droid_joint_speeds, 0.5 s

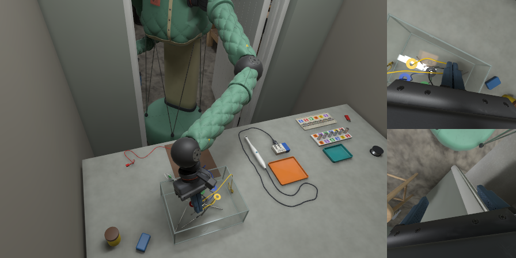R joints -34 4 -11 143 1 -100 1, 306 -158 674, 13 10 -99, -18 98 8, 110. L joints 74 41 -70 54 51 -80 -112, 1042 596 920, 25 36 -90, 82 -57 0, 1. Torso joints 673. Camera 1409 684 1678, -65 -23 -72, -39 92 6

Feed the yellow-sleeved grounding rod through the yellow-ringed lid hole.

[0.00, 0.00, 0.00, 0.00, 0.00, 0.00, 0.00, 0.00, -0.01, 0.03, 0.00, 0.05, 0.00, -0.01, 0.01, 0.97, 0.000]
